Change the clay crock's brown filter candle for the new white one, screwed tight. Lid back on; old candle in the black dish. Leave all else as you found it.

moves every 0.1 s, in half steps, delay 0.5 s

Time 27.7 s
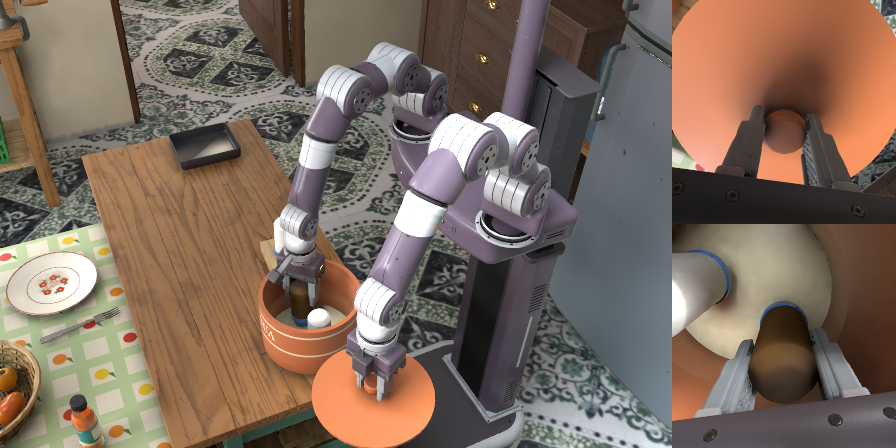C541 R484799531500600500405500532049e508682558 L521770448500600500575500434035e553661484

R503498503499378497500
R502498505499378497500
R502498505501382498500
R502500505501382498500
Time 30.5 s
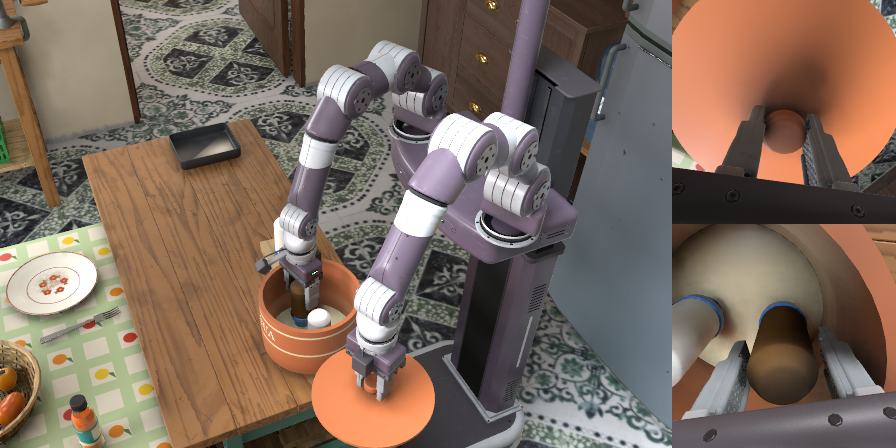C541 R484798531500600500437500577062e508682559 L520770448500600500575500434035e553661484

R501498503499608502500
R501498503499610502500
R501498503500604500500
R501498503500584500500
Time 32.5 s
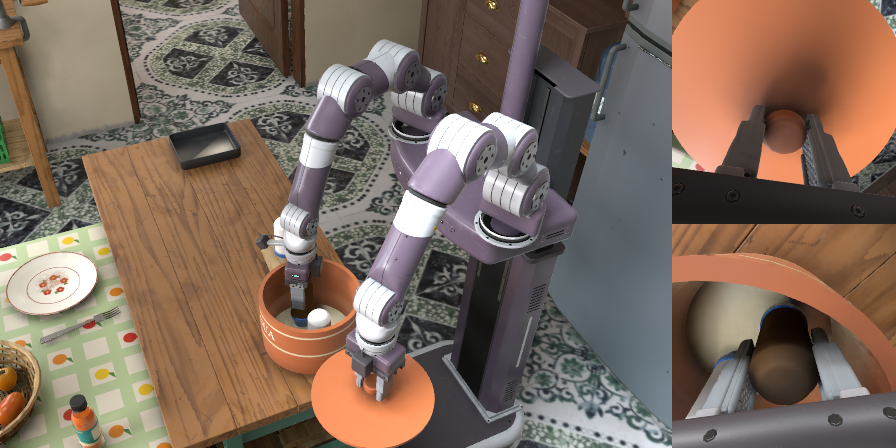C541 R484798531499600500508500600050e509681559 L520770448500600500575500434035e553661484

hold
hold
R501498503
R503496503
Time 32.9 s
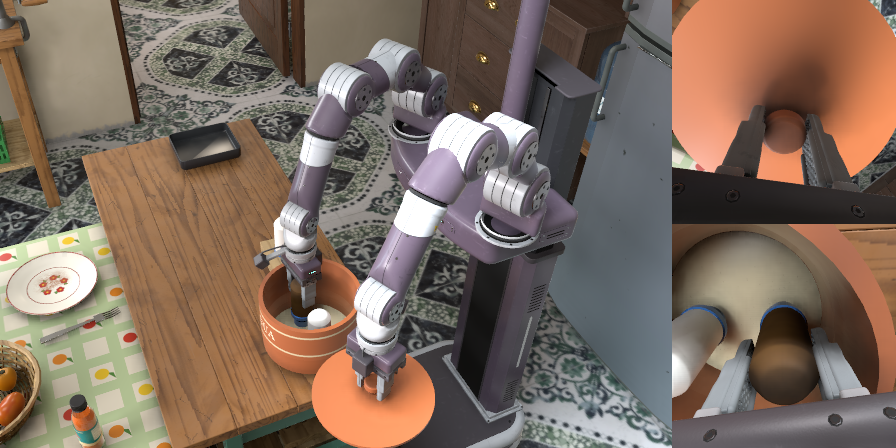C541 R484797531500600500443500582050e509681559 L521770448500600500575500434035e553661484

R503486503
R503472503
R501452503
R499432502
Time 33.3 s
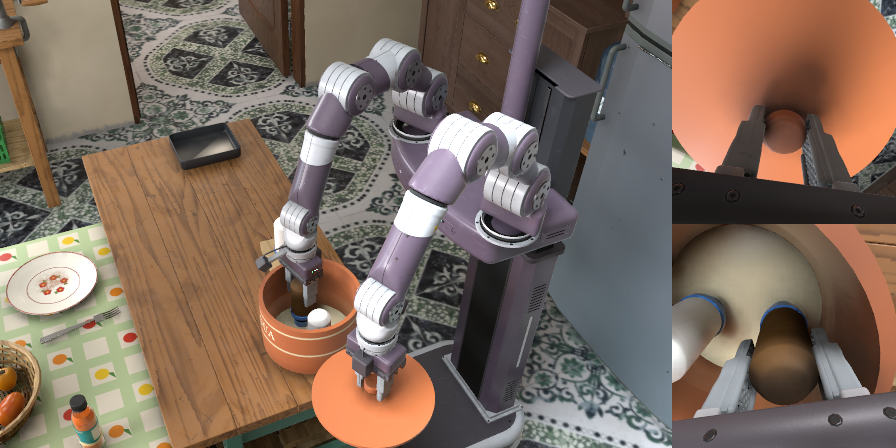C541 R484797531499600500436500577050e509680559 L521770448500600500575500434035e553661484

R499410502
R500394504
R495390515497504501500
R487398529497510503500
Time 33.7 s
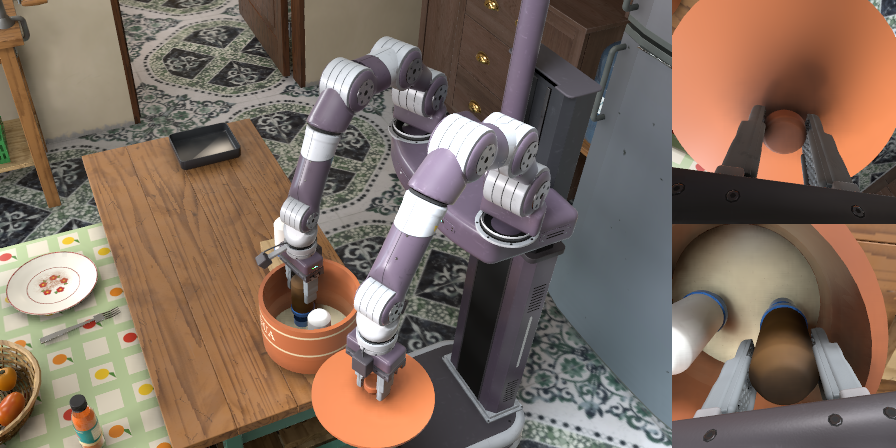C541 R484794531500600500436500577050e510678560 L520770448500600500575500434035e553661484

R471432559492518507500
R456466588488528512500e496454562 Le500502500
R450486602487532514500
R451492605486532516500
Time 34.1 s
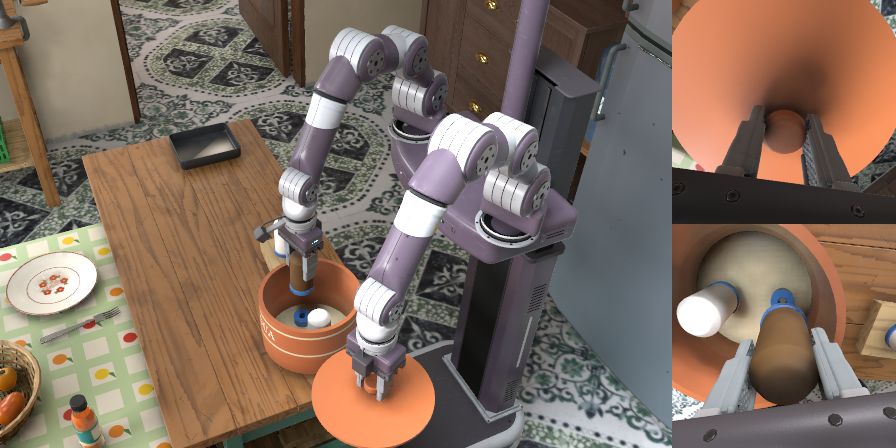C541 R484773532499600500437500577050e514666566 L521770448500600500575500434035e553661484

R451496605488534517500
R449496609490534517500
R449500609492532518500
R447502608493532521500
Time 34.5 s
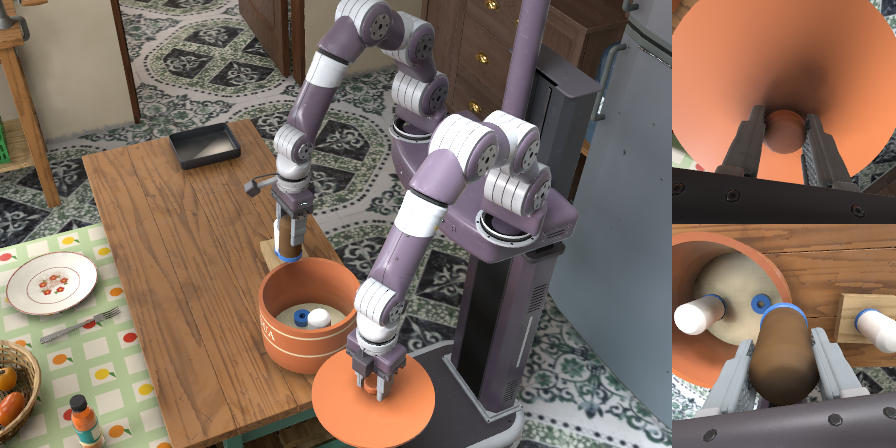C541 R478762543493600494447502585050e517653579 L521770448500600500575500434035e553661484

R446506610495534522500
R445510611495534522500e488518547 Le500496500
R445512611495532522500e493528550 Le500496500
R446514616497532521500
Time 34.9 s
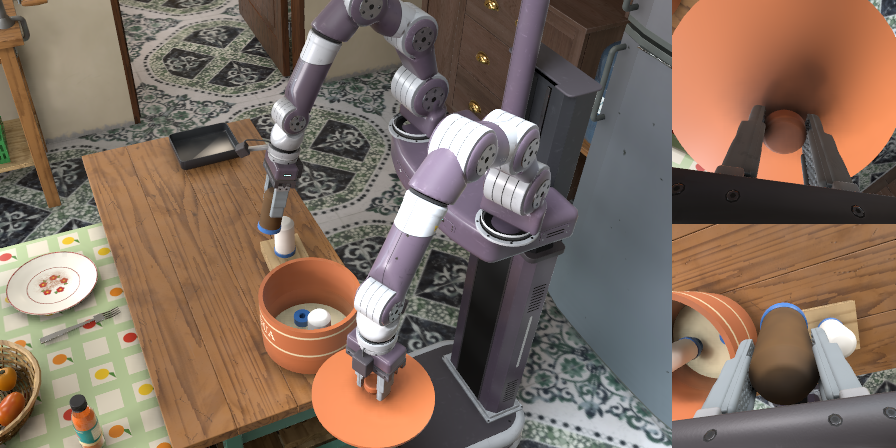C541 R468761565480597488469505595050e515649592 L521770448500600500575500434035e553661484

R447518619499532522500
R449522618499532522500
R451526614502530521500
R453528610502528521500
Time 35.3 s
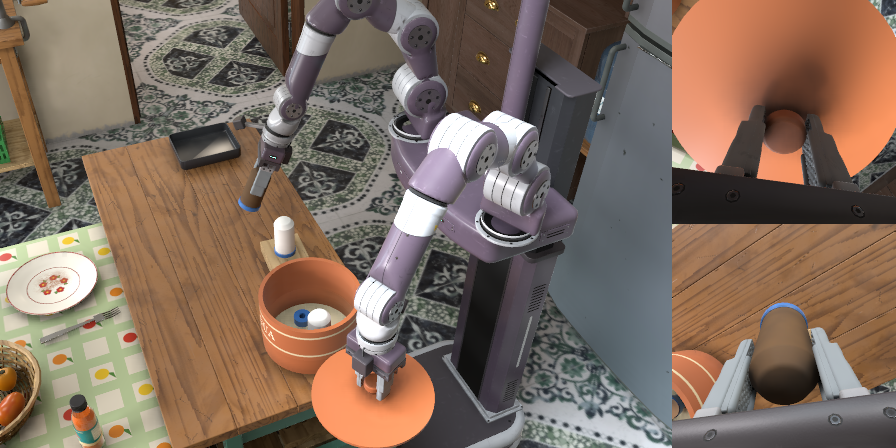C541 R455764590460591491494508600050e513650602 L520770448500600500575500434035e553661484

R452528608504526521500
R454530607504524521500
R453530608504524521500
R453528608505524522500
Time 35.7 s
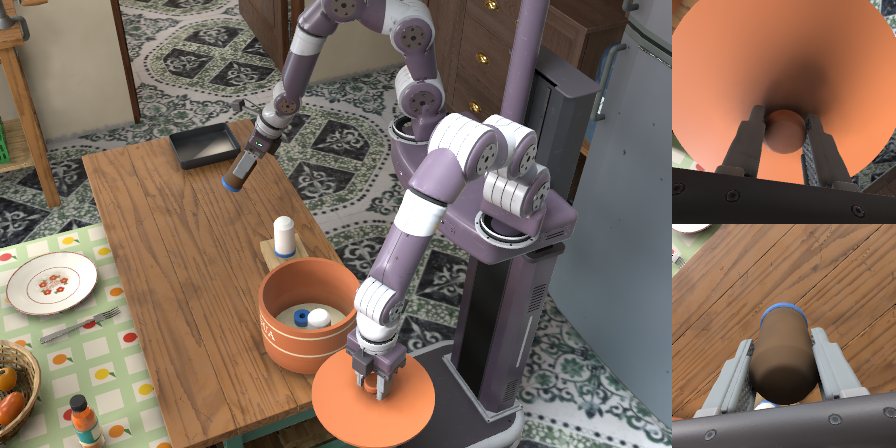C541 R444768614446584500516510598050e508657612 L520770448500600500575500434035e553661484

R456528607506522520500
R457528606506520520500
R454528607508518521500
R455528605508518521500
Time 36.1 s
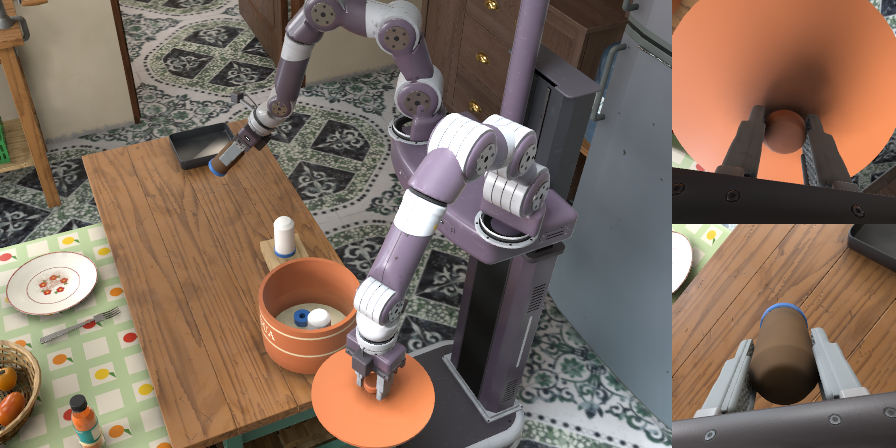C541 R434775637436576512532512594050e499667622 L520770448500600500575500434035e553661484

R457528606509516519500
R457528606509516519500
R458528604509516519500
R458526602511514520500
